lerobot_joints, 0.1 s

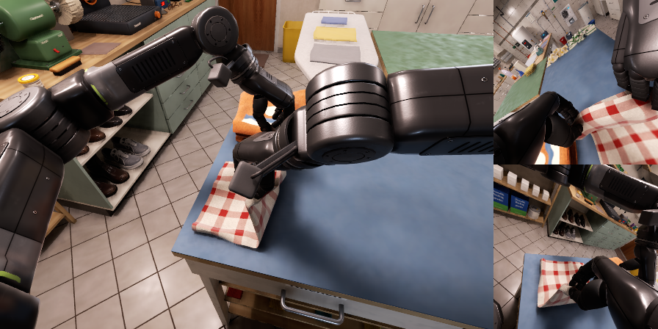R joints 119 21 -95 119 82 -57 53, 367 75 1000, 0 0 -100, 60 80 0, 0, tips 16 43 123, 21 57 125, 4 55 124, -13 51 122, -27 53 109. L joints 96 34 -74 85 106 -72 -28, 532 75 1000, 0 -1 -100, -21 98 -1, 0, tips 16 -41 123, 21 -56 125, 4 -57 125, -13 -52 122, -28 -54 109. Torso joints 230. Base. Head 14 40. Camera 126 21 1319, 67 19 -72, 25 -97 -2
{"right_j1.pos": 119.2, "right_j2.pos": 20.5, "right_j3.pos": -95.2, "right_j4.pos": 119.0, "right_j5.pos": 81.8, "right_j6.pos": -57.1, "right_j7.pos": 53.3, "right_grip.pos": 0, "right_thumb_x.pos": 15.8, "right_thumb_y.pos": 42.7, "right_thumb_z.pos": 122.8, "right_index_x.pos": 21.5, "right_index_y.pos": 57.1, "right_index_z.pos": 125.3, "right_middle_x.pos": 4.1, "right_middle_y.pos": 54.6, "right_middle_z.pos": 124.5, "right_ring_x.pos": -12.7, "right_ring_y.pos": 50.9, "right_ring_z.pos": 121.5, "right_little_x.pos": -27.2, "right_little_y.pos": 53.5, "right_little_z.pos": 109.3, "left_j1.pos": 96.3, "left_j2.pos": 34.4, "left_j3.pos": -74.4, "left_j4.pos": 84.8, "left_j5.pos": 105.9, "left_j6.pos": -72.4, "left_j7.pos": -28.1, "left_grip.pos": 0, "left_thumb_x.pos": 15.9, "left_thumb_y.pos": -41.1, "left_thumb_z.pos": 122.5, "left_index_x.pos": 21.1, "left_index_y.pos": -56.2, "left_index_z.pos": 124.6, "left_middle_x.pos": 3.6, "left_middle_y.pos": -56.6, "left_middle_z.pos": 124.5, "left_ring_x.pos": -12.5, "left_ring_y.pos": -52.3, "left_ring_z.pos": 121.9, "left_little_x.pos": -27.8, "left_little_y.pos": -54.2, "left_little_z.pos": 109.4, "t1.pos": 229.8, "forward.pos": 0.0, "left.pos": 0.0, "turn_left.pos": 0.0, "pan.pos": 14.3, "tilt.pos": 40.1}

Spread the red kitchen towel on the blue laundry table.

{"right_j1.pos": 118.1, "right_j2.pos": 18.1, "right_j3.pos": -95.1, "right_j4.pos": 117.2, "right_j5.pos": 81.5, "right_j6.pos": -56.1, "right_j7.pos": 51.6, "right_grip.pos": 0, "right_thumb_x.pos": 16.3, "right_thumb_y.pos": 50.3, "right_thumb_z.pos": 120.0, "right_index_x.pos": 20.7, "right_index_y.pos": 49.2, "right_index_z.pos": 122.4, "right_middle_x.pos": 4.2, "right_middle_y.pos": 54.1, "right_middle_z.pos": 123.5, "right_ring_x.pos": -12.6, "right_ring_y.pos": 50.8, "right_ring_z.pos": 121.5, "right_little_x.pos": -27.1, "right_little_y.pos": 53.4, "right_little_z.pos": 109.3, "left_j1.pos": 96.0, "left_j2.pos": 36.8, "left_j3.pos": -75.1, "left_j4.pos": 85.9, "left_j5.pos": 106.8, "left_j6.pos": -72.1, "left_j7.pos": -29.5, "left_grip.pos": 1, "left_thumb_x.pos": 16.3, "left_thumb_y.pos": -47.5, "left_thumb_z.pos": 120.3, "left_index_x.pos": 20.3, "left_index_y.pos": -51.3, "left_index_z.pos": 122.8, "left_middle_x.pos": 3.7, "left_middle_y.pos": -54.8, "left_middle_z.pos": 123.7, "left_ring_x.pos": -12.5, "left_ring_y.pos": -52.7, "left_ring_z.pos": 121.9, "left_little_x.pos": -27.7, "left_little_y.pos": -54.6, "left_little_z.pos": 109.4, "t1.pos": 228.9, "forward.pos": 0.0, "left.pos": 0.0, "turn_left.pos": 0.0, "pan.pos": 14.3, "tilt.pos": 40.1}
